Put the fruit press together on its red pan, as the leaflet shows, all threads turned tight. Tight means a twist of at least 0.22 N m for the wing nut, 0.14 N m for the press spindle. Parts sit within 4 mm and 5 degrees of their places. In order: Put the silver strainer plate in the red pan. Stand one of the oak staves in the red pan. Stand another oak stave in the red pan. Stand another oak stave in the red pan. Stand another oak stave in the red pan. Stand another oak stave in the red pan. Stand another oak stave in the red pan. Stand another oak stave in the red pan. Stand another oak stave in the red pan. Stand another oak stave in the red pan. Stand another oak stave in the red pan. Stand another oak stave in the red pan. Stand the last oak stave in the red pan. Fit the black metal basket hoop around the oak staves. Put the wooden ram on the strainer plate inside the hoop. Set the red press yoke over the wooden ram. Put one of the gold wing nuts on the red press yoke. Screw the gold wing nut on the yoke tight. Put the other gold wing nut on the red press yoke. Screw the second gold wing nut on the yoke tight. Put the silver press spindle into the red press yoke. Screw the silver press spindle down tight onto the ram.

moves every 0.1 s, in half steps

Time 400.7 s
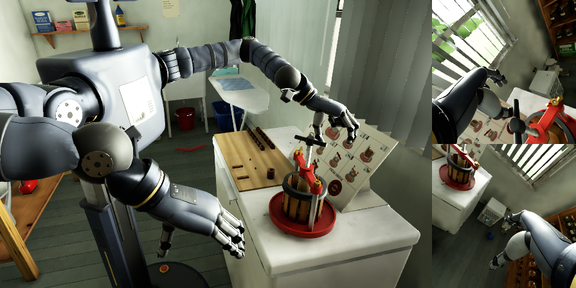C527 R490583326499600500599501517096t515488623i521606624m504606625r487607622l472604602e391515302 L580585416524596487414527544057t513490624i524418625m507418626r490460566l479461560e529534512

L427500472t502498500
L421502516t502499500
L445502557t503501500
L478502579e468498572
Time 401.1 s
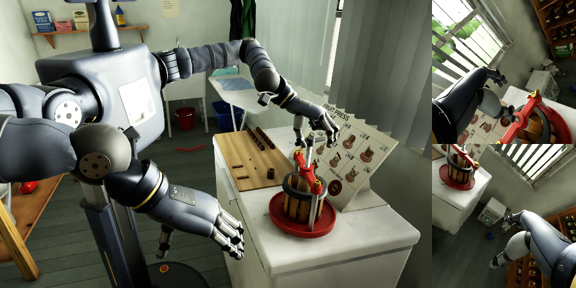C527 R489583325500600500599500517096t515488623i521606624m504606625r487607622l472604602e391515302 L566585417524596487414528543054t515486624i524418625m507418626r490460566l479461560e527536515

L523504574e468496566
L560502551t499502500
L577504508t498502500
L573502467
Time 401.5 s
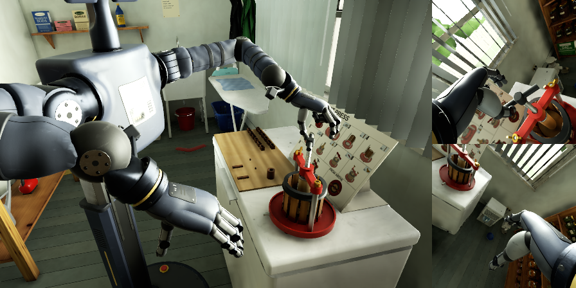C527 R489582326500600500599500517096t515488623i521606624m504606625r487607622l472604602e391515302 L573586429524596487414527543057t517490625i524418625m507418626r490460566l479461560e524536523

L543504435t498499500
L505502420t499497500e531498428
L458500434e520494447
L426500464t501497500e508494474
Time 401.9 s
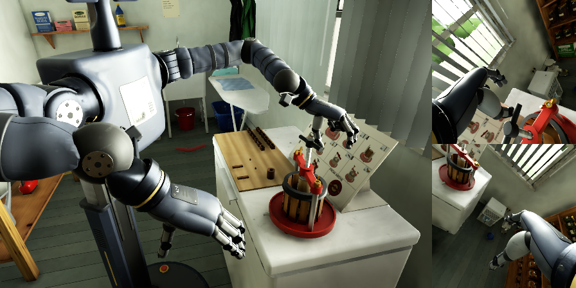C527 R490583325499600500599501517096t515488623i521606624m504606625r487607622l472604602e391515302 L578587413524596488414527544056t513489624i524418625m507418626r490460566l479461560e529535510

L421502510t502499500
L437502551
L476504574t502502500
L518504578t501503500
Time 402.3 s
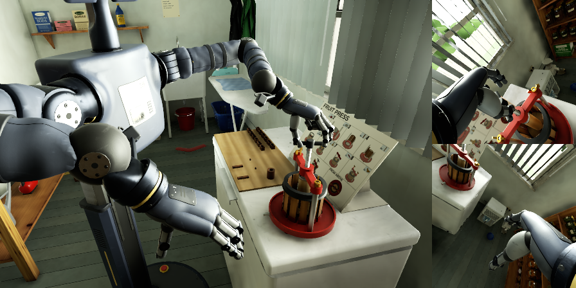C527 R489583326500600500599500517096t515488623i521606624m504606625r487607622l472604602e391515302 L565587421525596487414528543054t516487624i524418625m507418626r490460566l479461560e526536518

L554504553e479500539
L576502518t498502500e499494498
L573502473e520494459
L551502438t497499500
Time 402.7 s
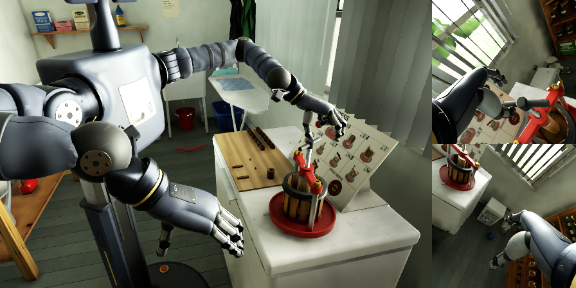C527 R489582326500600500599500517096t515488623i521606624m504606625r487607622l472604602e391515302 L579588426524596487414527543058t515491624i524418625m507418626r490460566l479461560e525536520

L508502423
L465502427t500498500
L433500459t502498500
L418502501t502498500e498498505
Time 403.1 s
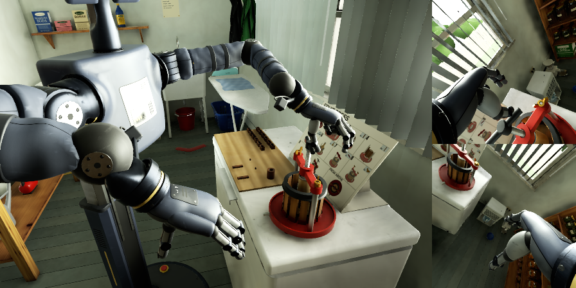C527 R490583325500600500599500517096t515488623i521606624m504606625r487607622l472604602e391515302 L574588412524596487414527544055t513488624i524418625m507418626r490460566l479461560e530536509

L435502545t503500500
L463502572
L497504566t501502500
L520504546
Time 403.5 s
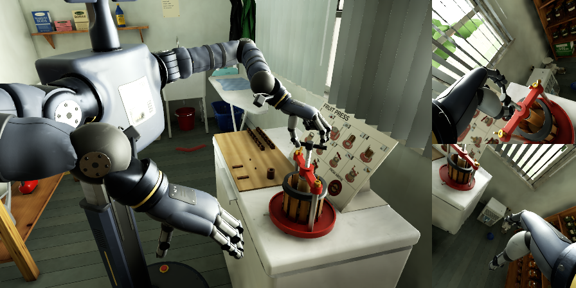C527 R489582326500600500599500517096t515488623i521606624m504606625r487607622l472604602e391515302 L565589423525596487414528543054t517487624i524418625m507418626r490460566l479461560e525537521

L518504521504500505500t499502500
L507504502506500513500t498502500
L501504491511500520500
L498506488512500523500t498501500e513474470
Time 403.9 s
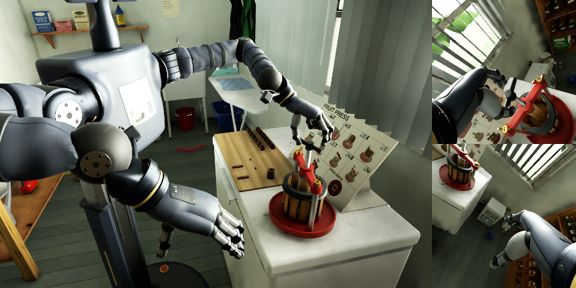C527 R489583326500600500599500517096t515488623i521606624m504606625r487607622l472604602e391515302 L567590426516598492412518544056t516489624i524418625m507418626r490460566l479461560e525535520

L499508492513500525500t499500500
L501506496512500523500
L499504498507500515500
L499500498
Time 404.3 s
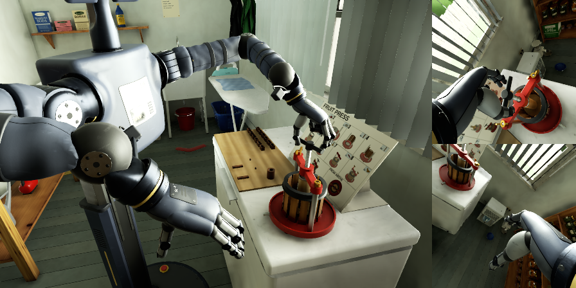C527 R490583326500600500599500517096t515488623i521606624m504606625r487607622l472604602e391515302 L566591425500600500411500545056t515489624i524418625m507418626r490460566l479461560e527532515

hold
hold
L500500500500516500500
L502500499500530500500
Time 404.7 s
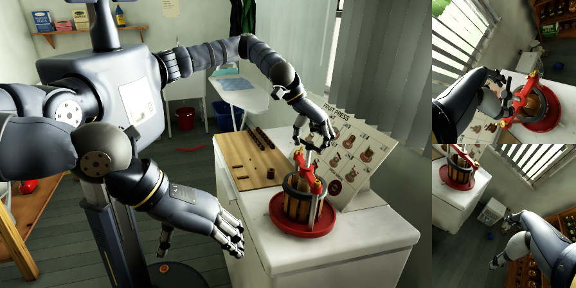C527 R489582326500600500599500517096t515488623i521606624m504606625r487607622l472604602e391515302 L566591424500600500411500547056t515489624i524418625m507418626r490460566l479461560e527532515

L502500499500536500500
L498500501500536500500
L497498499500536500500
L497498497500536500500t500499500
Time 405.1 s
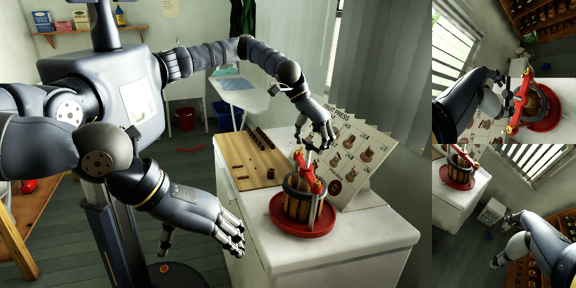C527 R490583326500600500599500517096t515488623i521606624m504606625r487607622l472604602e391515302 L567591425499600500427499568057t515489624i523417625m507418626r490460566l479461560e525533518

L497500497500528500500e498498505
L497500499498518501500
L497498499500514500500
L497498499500514500500
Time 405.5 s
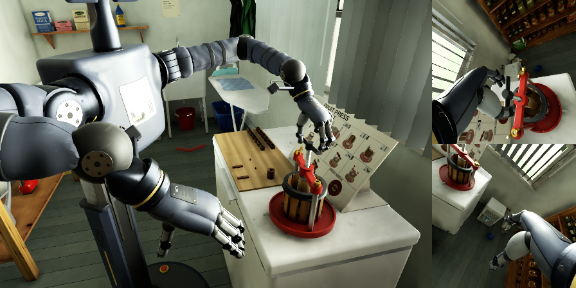C527 R490583326500600500599500517096t515488623i521606624m504606625r487607622l472604602e391515302 L567591425499600500442500581057t516489624i523417625m507418626r490460566l479461560e525533519

L497500497500516500500
L497500497500516500500t498498500i502502500
L496498499500514500500t497498500
L496498499500514500500
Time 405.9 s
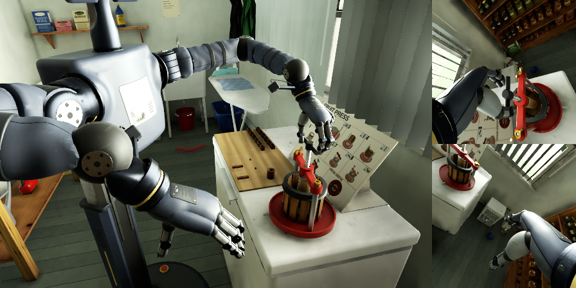C527 R490583326500600500599500517096t515488623i521606624m504606625r487607622l472604602e391515302 L567591425499600500450500587057t516489624i523417625m507418626r490460566l479461560e525534519

L497500497500514500500t497498500
L497498497500516500500
L496498499500516500500t497497500i502502500
L496500499500516500500t496497500
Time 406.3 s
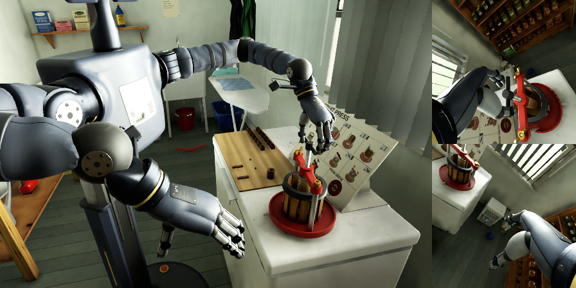C527 R490583326500600500599500517096t515488623i521606624m504606625r487607622l472604602e391515302 L567591424500600500459500591057t518490625i523417625m507418626r490460566l479461560e525535519

L495500498500516500500t494497500
L493498498500516500500t492497500i503503500
L493500498500514500500t490496499i504503500
L497498499500498500500t493496499i503502500m500502499
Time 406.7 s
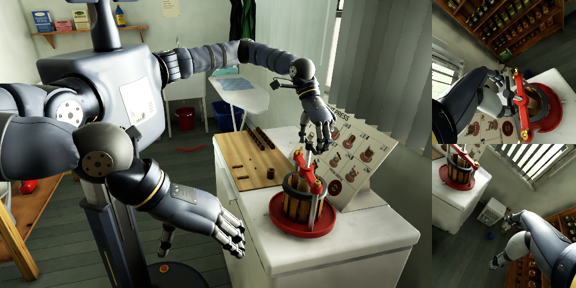C527 R490583326500600500599500517096t515488623i521606624m504606625r487607622l472604602e391515302 L567591425500600500467500594058t521490625i521417625m507418626r490460566l479461560e526536519

Lt494492499i502504500m500504499r500499498l500500498
Lt495490499m500504499r500500497
Li501505500r500500497l501500497
Lt495490499r500500497
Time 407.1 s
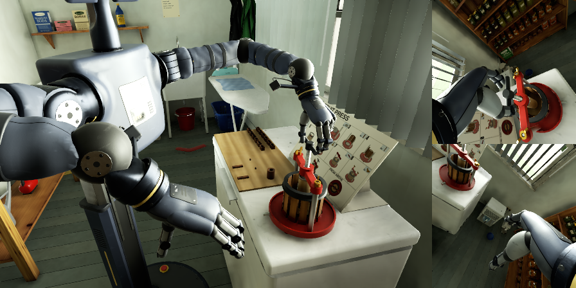C527 R490583326500600500599500517096t515488623i521606624m504606625r487607622l472604602e391515302 L567591425500600500464500593054t521489624i522417625m506422624r490460563l479460557e526536519

L497498499500500500500t495491500
L497496499500488500500t495500501i502498501m500493501r500499500
L499492498500480500500t495515501i502486501m500480502r500500502l500500502
L499490498500492500500t496523499i502482500m500474501r500500504
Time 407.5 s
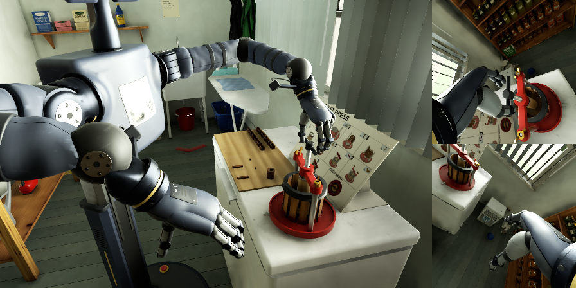C527 R490583326500600500599500517096t515488623i521606624m504606625r487607622l472604602e391515302 L567591424500600500455500589063t518491626i523413627m507414626r490460562l479460557e525535519

L500488500500504500500t497523497i501481498m500480500r500500502
L501484502500496500500t499512498m500490499r500500502l500500502
L499480503500482500500
L489474499500474500500
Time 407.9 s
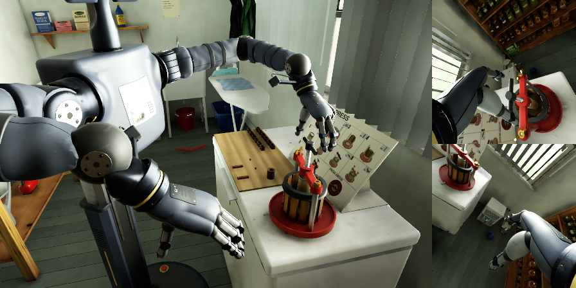C527 R490583326500600500599500517096t515488623i521606624m504606625r487607622l472604602e391515302 L567587424499600500451500587096t515513623i524396625m507394626r490460566l479461559e525533519

L473468494500472500500e494468502
L443462488500474500500
L416458482502476499500
L407460481502480499500
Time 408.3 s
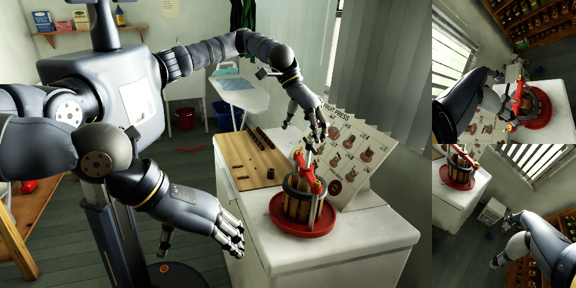C527 R490583326500600500599500517096t515488623i521606624m504606625r487607622l472604602e391515302 L555579422500600500434500575096t515512623i524396625m507394626r490460566l479461560e524527520

L414468483500486500500
L437478488500492500500
L459490493500496500500
L482496496
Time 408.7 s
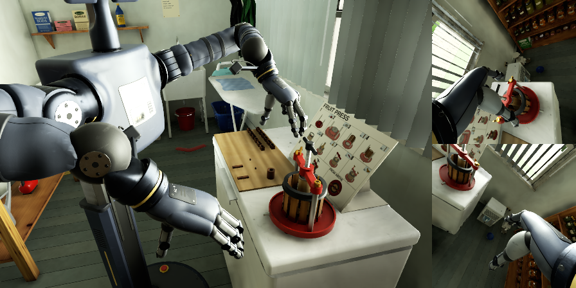C527 R489583326500600500599500517096t515488623i521606624m504606625r487607622l472604602e391515302 L542574419501600500429501570096t515512623i524396625m507394626r490460566l479461560e524523518

hold
L500500500501500502500
hold
hold
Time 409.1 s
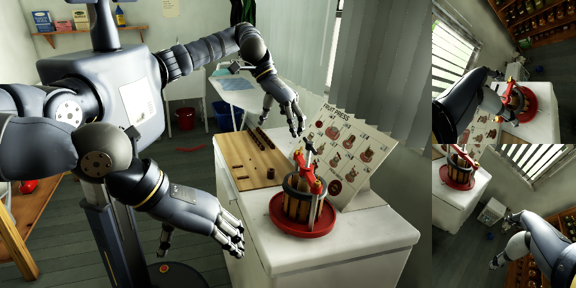C527 R490583326500600500599500517096t515488623i521606624m504606625r487607622l472604602e391515302 L540574419500600500429500570096t515512623i524396625m507394626r490460566l479461560e524522517

hold
hold
hold
hold
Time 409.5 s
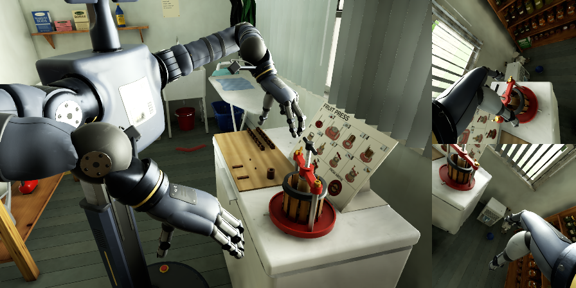C527 R490583326500600500599500517096t515488623i521606624m504606625r487607622l472604602e391515302 L540574419500600500429500570096t515512623i524396625m507394626r490460566l479461560e524522517

hold
hold
hold
hold
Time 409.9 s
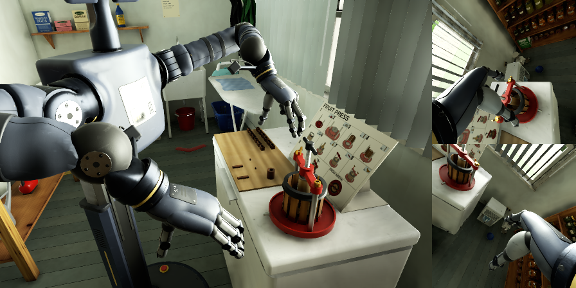C527 R490583326500600500599500517096t515488623i521606624m504606625r487607622l472604602e391515302 L540574419500600500429500570096t515512623i524396625m507394626r490460566l479461560e524522517

done
